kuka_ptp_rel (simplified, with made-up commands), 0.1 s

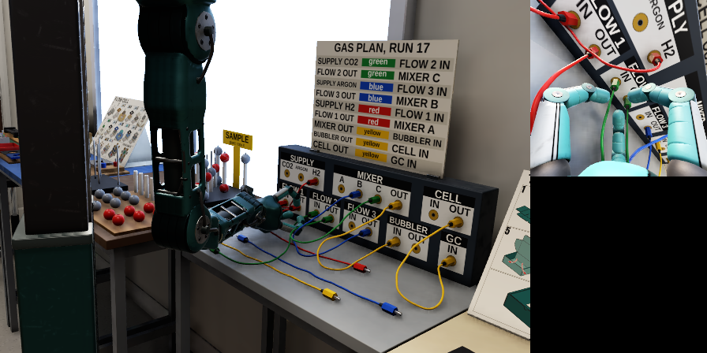R joints -48 -4 94 25 -25 44, 452 343 61, 93 36 -11, 37 -80 48, 30, tips 0 -23 137, 20 12 137, -21 12 136. Torso joints 725. Base. Camera -50 -882 456, 31 93 -22, 95 -31 3

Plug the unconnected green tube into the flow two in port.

PTP_REL {A1 -0.93, A2 -2.29, A3 5.69, A4 -3.00, A5 -4.32, A6 5.76}
GRIP(30.2)
